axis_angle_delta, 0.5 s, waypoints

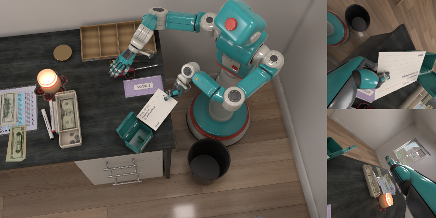R 445 -292 981, 33 -3 -94, 94 -8 33, 21, tips 37 68 49, 18 97 62, 3 101 68, -11 96 64, -27 82 55. L 400 -119 863, 89 -40 -21, 11 -26 96, 0, tips 10 -27 81, 14 -32 83, 2 -30 82, -9 -28 80, -17 -30 72. Camera 912 260 2253, -31 -24 -92, -61 79 0

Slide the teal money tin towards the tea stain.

right position: 0.0 0.0 0.0; gripper: 2.1; index: 0.0 0.0 0.0; middle: 0.0 0.0 -0.1; ring: 0.0 0.0 0.0; little: 0.0 0.0 0.1
left position: 0.0 0.1 0.1; rotation: -0.53 -0.81 0.25 0.1; thumb: 0.0 -3.0 -2.2; index: -0.4 2.4 -1.6; middle: 0.0 0.3 -0.1; ring: 0.2 0.4 -0.3; little: 0.0 -0.1 0.1
